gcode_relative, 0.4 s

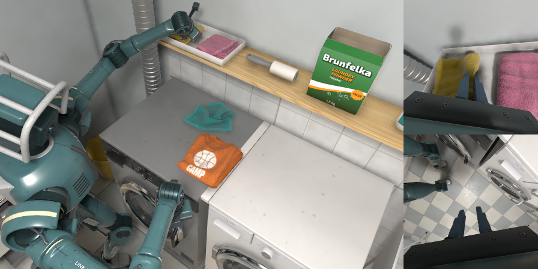R 403 -159 1000, 0 -1 -100, 99 10 0, 26. L 561 594 1270, 30 71 -64, 64 -64 -42, 10. Base. Camera 414 -638 1998, 10 66 -75, 99 -14 1

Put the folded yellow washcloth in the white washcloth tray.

T2 G91 G1 X6.3 Y-2.4 Z-1.4 A0.4 B0.3 C0.0 S7.2
